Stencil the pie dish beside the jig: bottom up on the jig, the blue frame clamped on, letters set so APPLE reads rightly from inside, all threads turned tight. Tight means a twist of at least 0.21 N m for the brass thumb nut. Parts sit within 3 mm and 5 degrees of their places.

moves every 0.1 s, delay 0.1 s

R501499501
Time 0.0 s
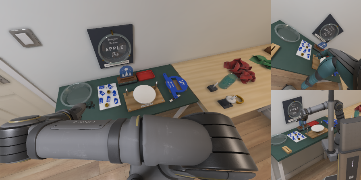C553 R452600289500600500514500599081t513490603i518589604m503590605e529550258

B499503500
B496510500
B491521500
B486531500
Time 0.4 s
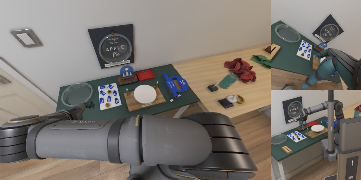C553 R452600288500600500514500599081t513490603i518589604m503590605e530550258

B482541500
B479548499
B476555499
B474559500
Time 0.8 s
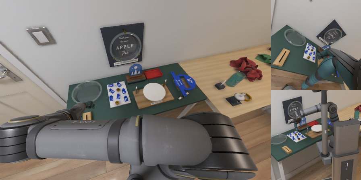C553 R452600289500600500514500599081t513490603i518589604m503590605e532550259

B472563500
B472564500
B473563499
B474559499
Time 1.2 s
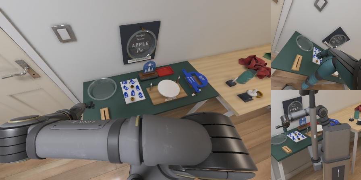C553 R452600289500600500514500599081t513490603i518589604m503590605e533550259

B476555499
B479549500
B482541500
B486532500
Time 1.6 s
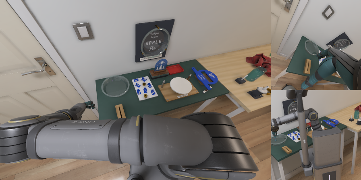C553 R452600289500600500514500599081t513490603i518589604m503590605e532549259

B490522500
B495512500
hold
hold
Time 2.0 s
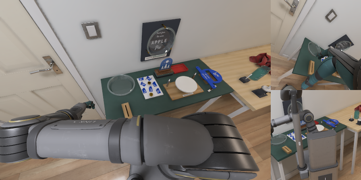C553 R452600289500600500514500599081t513490603i518589604m503590605e530549258

hold
hold
hold
hold
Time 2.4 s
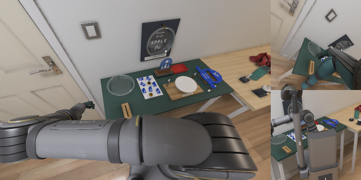C553 R452600289500600500514500599081t513490603i518589604m503590605e529550258

hold
hold
Ri501500500
Rm501500500
Ri502500500m502500500
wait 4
R502501502i500499500
R503506509502500500500t500506501i500491501m500494500
R505513519505501499500t500511501i500486501m500488500
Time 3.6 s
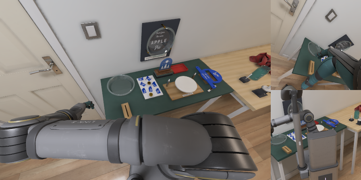C553 R452600289500600500514500599081t513490603i520588605m505589605e529550258

R508523533509502499500t500512501i500487500m500488500
R510532544512502498500t500512500i500488500m500488500
R512538552514502498500t500511500i500488500m500488500
R513542556516502498500t500512500i500489500m500488500
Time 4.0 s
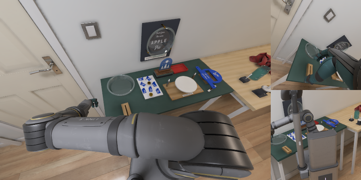C553 R454607299502600510516490598055t513504605i520570605m505574605e529550259

R514543558516502498500t500511500i500495500m500490500
R514544558517502498500t500504500i500497500m500495500
R514544558516502497500t500503500m500497500
R514544558516502497500t500503499i500497499m500498499
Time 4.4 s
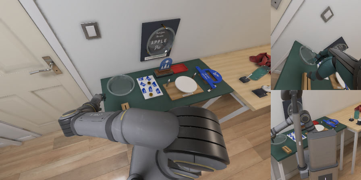C553 R458621317505596526518473595036t513515605i520562605m505563605e525551261

R513544559516502497500t501513497i499492499m500493498
R513544558516502497500t500502500i500499500m500499500
R513543558516502497500t500498501i500503501
R513541555516502497500m500503501
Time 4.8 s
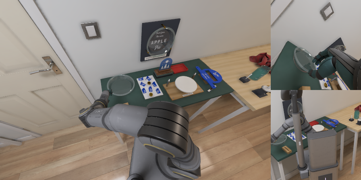C553 R462634336510590542519457588026t513521604i519558605m505560605e515556266

R511535547514501498500
R509527536511501499500
R506517523
hold
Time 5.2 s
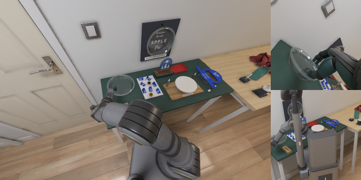C553 R465645350513583554519444581032t513518605i520562606m505562605e504564272

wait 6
R501499501
hold
hold
R501507502e494505498
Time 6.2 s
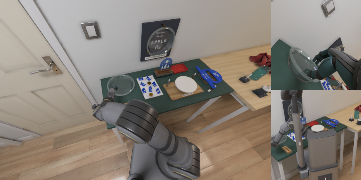C553 R466646352513582556519443580032t513518605i520562606m505562605e502566274

R502516503
R502525505
R502530507500500499500
R502529509
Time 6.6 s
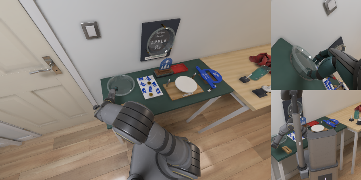C553 R466651353513582556519443580032t513518605i520562606m505562605e500568274

R503526510
R503521511
R504518510
R503512508
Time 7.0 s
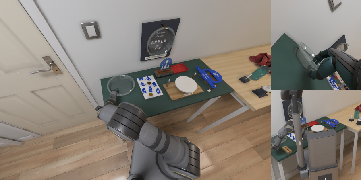C553 R467659356514582556519443580032t513518605i520562606m505562605e495574276

hold
hold
Rt500504500i500496500m500497500
Rt500506500i500494500m500495500
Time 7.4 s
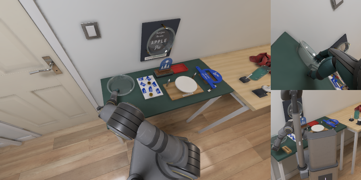C553 R467662357514582556519443580032t513518605i520562606m505562605e494576278

Rt500506500i500494500m500495500
Rt500505500i500494500m500495500
Rt500505500i500494500m500495500
Rt500505500i500494500m500495500
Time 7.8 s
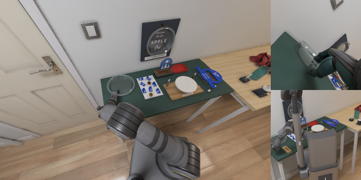C553 R467662357514582556519443580018t513524605i520554606m505555605e494576278

Rt500505500i500493500m500495500
Rt500505500i500493500m500495500
Rt500505500m500495500
Rt499505500i500499499m500495500
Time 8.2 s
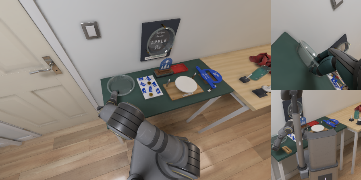C553 R467662358514582556519443580006t513530605i520548607m505550606e494576278

Rt499506500m500500499
Rt500507498i499492498m500496498
Rt503519491i497485495m499489494
Rt505530482i495478491m499483491
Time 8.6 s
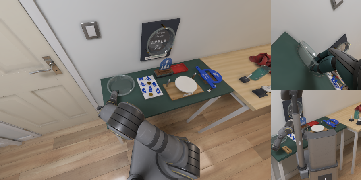C553 R467662357514582556519443580002t513534605i521548607m505549605e494576278

Rt505532479i494478489m499482490
hold
Rm500483490
R501498500
R501489502496500501500
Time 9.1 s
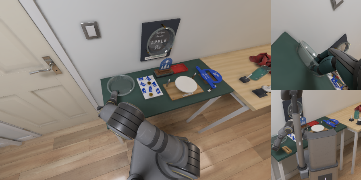C553 R467662358514582555519443580000t512535604i520546606m504547605e494576278

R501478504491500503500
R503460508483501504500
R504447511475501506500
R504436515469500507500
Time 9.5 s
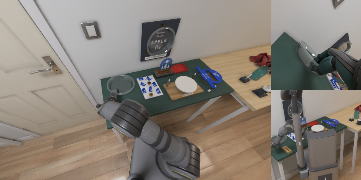C553 R467657358512586549520450584000t513534604i521545606m506546605e499571278

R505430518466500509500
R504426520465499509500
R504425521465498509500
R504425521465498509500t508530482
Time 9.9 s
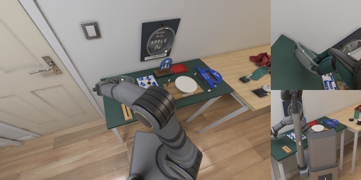C553 R469638362505599516525483595000t510536603i521545606m506547606e514561281

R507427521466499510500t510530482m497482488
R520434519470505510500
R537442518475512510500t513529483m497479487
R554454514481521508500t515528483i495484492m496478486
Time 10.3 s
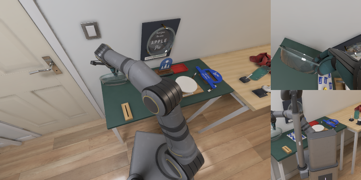C553 R470616368495598480526521594000t506538602i520542605m507549607e519564291

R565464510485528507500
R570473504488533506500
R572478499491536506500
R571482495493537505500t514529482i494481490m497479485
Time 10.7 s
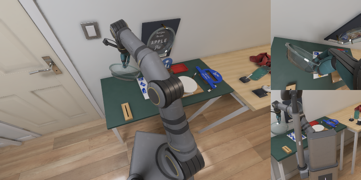C553 R487604371479591465546541579000t509537602i521544606m507549606e524566297

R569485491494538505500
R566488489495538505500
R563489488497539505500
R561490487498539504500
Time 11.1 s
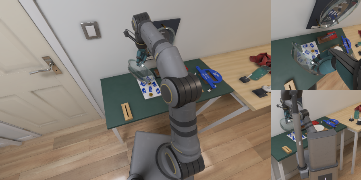C553 R508599369460587470570549552000t510537603i521545606m506548606e533560293

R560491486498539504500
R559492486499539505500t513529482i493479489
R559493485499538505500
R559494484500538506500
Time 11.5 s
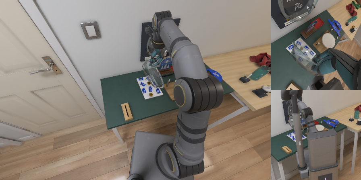C553 R526597365447584488582554518000t511536603i521545606m506548606e539555286

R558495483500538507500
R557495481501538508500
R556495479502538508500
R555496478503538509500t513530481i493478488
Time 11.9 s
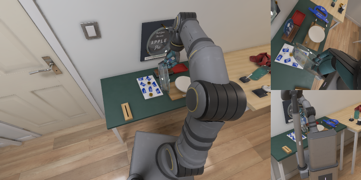C553 R543595361441580512578561485000t511536603i521545606m506548605e543552279

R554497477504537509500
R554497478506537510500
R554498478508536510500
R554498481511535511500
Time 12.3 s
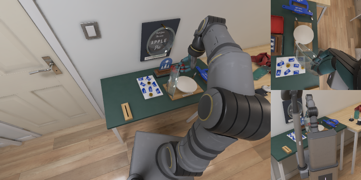C553 R560594355443573539560569459000t512536603i520545606m506547605e546550271

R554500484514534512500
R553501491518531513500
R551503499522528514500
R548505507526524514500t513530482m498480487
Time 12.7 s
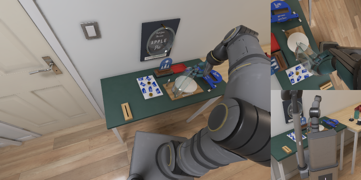C553 R577594351455558568533581452000t512536603i520546606m506547605e547548263

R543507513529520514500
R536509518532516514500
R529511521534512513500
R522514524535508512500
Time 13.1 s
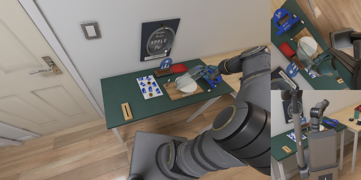C553 R590596355466529590510596473000t513536603i520546606m505547605e549548261

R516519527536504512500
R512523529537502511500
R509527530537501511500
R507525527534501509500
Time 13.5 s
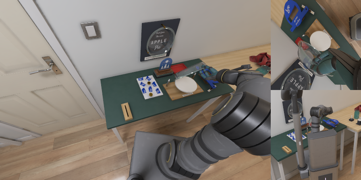C553 R596600363471490595496600509000t516535604i520546606m505547605e552550269

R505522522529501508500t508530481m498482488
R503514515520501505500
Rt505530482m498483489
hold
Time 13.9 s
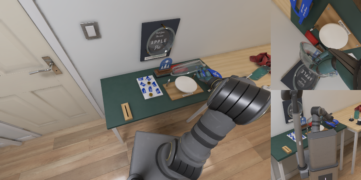C553 R598607370474460588488591539000t518535604i520546606m506546604e559555282

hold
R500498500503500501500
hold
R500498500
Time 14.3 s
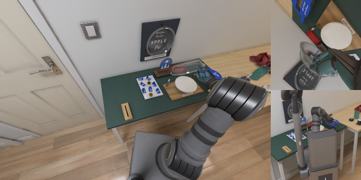C553 R599607371474456586488590542000t518535604i520546606m506546604e560556283

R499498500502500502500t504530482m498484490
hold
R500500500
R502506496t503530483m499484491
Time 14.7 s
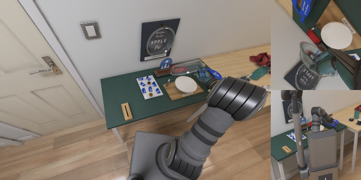C553 R598607371475455586488589543000t517535604i520546606m505546604e560556284

R504514492
R505523488
R505528486501500500500
R505530485500500500500
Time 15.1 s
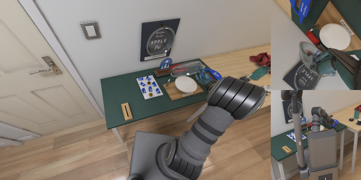C553 R599611369475455586487589543000t516535604i520546606m504546604e561557285

R505530485
R504526486499500500500
R504522486t503530483m500485491
R504517487499500500500
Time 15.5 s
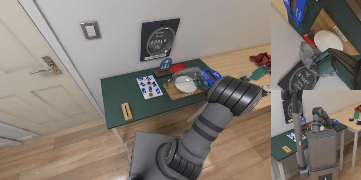C553 R601621364474456586488590542000t516535604i520546606m504546604e565560288

R504516487498500500500
R504515487498500500500
R504515487497500500500
R503515488497500500500
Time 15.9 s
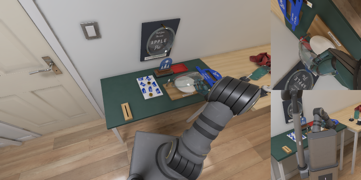C553 R602627360474459588489591539000t515535604i520546606m505547604e567562289

R504516488496500499500t503530483m499484491
R504516488496500499500
R504518488495500498500t501523489i496483492m499488494
R503518489495500498500t500508497i499494498m500496498
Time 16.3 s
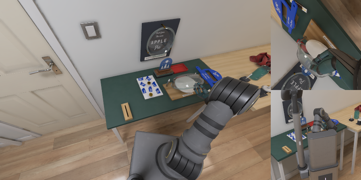C553 R603632357474463589490593535000t515535604i520546606m505546605e568563290

R503517490494500498500t501500500i500499500m501500500
R502513495493500498500t500499500i499500500m501501499
R501509499492500497500t500500499i499498499m501499499
R500505500492500497500t500500499i499497499m501499499
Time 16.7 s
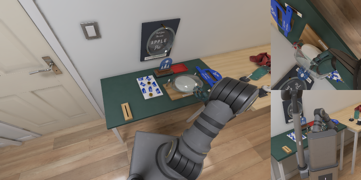C553 R604637354473469591491595530003t515534604i521550607m505549606e570565291

R500501500492500497500t500498500i499499499m501501499
R501499499492500498500t499490500i500508498m500508499
R501498498492500498500t498493501i500503498m500505500
R501498498493500498500t498490501i500507497m500509500
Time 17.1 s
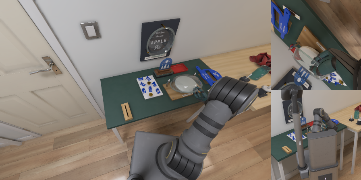C553 R604639354472477593494597522009t515531603i520553607m505552605e568563291

R501498498493500497500t499495501m500507500
R501498497493500497500t499491500i499508497m500512499
R501498497492500497500t499495500i499503499m500505500
R501498497492500498500t500492500i499505499m500505500
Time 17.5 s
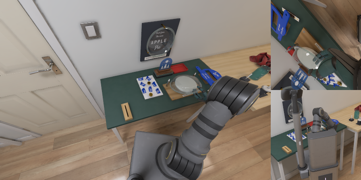C553 R604639353472485595496599514029t513521604i520564604m505563605e565561289

R501499498492500498500t500494500i500502500m500501501
R501500498493500498500t500493500i500504501m500503501
R501501498494500498500i500501501
R502503497495500498500t500495500i500502501m500504500
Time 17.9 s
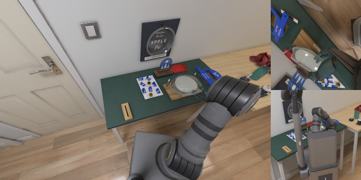C553 R604639353471494596498600506044t513513604i519571603m506568605e563559288

R501504497496500499500
R501505497497500499500t500495500i501502501m500506499
R501506497t500497500i501499501
R501508497498500499500t500497500i500499501
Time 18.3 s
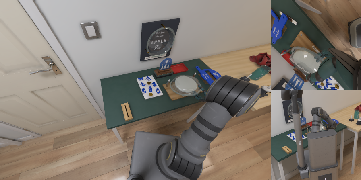C553 R604640352471498596500600502054t513508604i520576605m506573605e563559288

R501511497i500497501m500500501
R500515498i500496500m500498500
R500517499i500495500m500498500
R500517500i499495500
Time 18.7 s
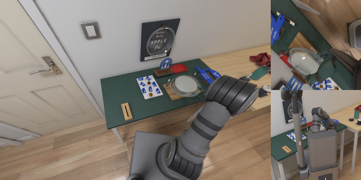C553 R605643352471500596500600500058t513506604i521577605m506575605e564560289

R500515501i499495500
R499511502
R498507504
R498503505
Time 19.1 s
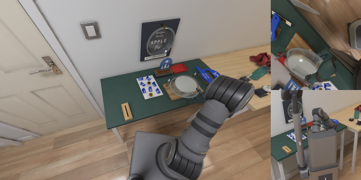C553 R605648352471500596500600500056t513506604i520574605m506574605e566563292

R498501505
hold
hold
Ri499497501
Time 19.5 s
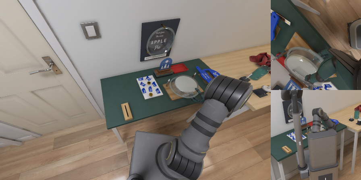C553 R604649353471500596501600500056t513506604i520573605m506574605e566563293

hold
R500499501
Ri500497500
hold
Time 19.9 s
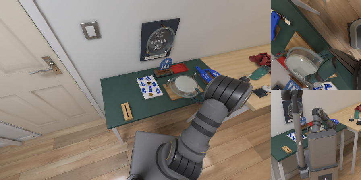C553 R604649354471500596501600500056t513505604i519574606m506574605e565563293

hold
R504499502
R508500503
R508500502
R506499501
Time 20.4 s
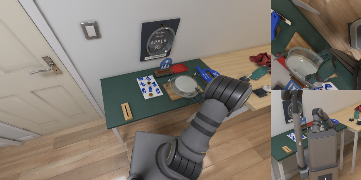C553 R605649354471500596500600500056t513505604i520573605m506574605e566564293

R503499500
hold
hold
hold
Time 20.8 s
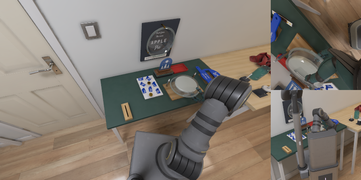C553 R606649354471500596500600500056t513505604i520573605m506574605e567565293

R502500500
R504500501
Ri501498500
hold
hold
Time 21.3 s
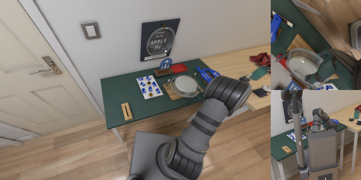C553 R607649355471500596500600500056t513505604i520574605m506574605e567565294

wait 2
R500503499i499497500
R501507498e501505506
R502509494
R504508488
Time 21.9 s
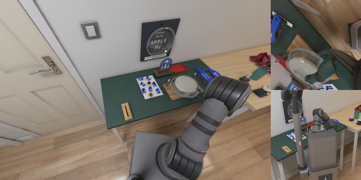C553 R607650355471500596500600500056t513505604i520574605m506574605e567566294

R506505479
R508501473
R509492473
R507481478
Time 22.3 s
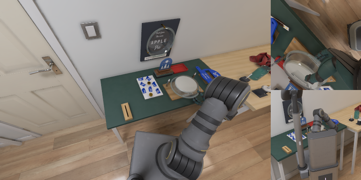C553 R609652350472500596500600500055t513505604i520572605m506574605e569567294

R504467485i501500500
R503456491i500502500
R501455495
R501462497
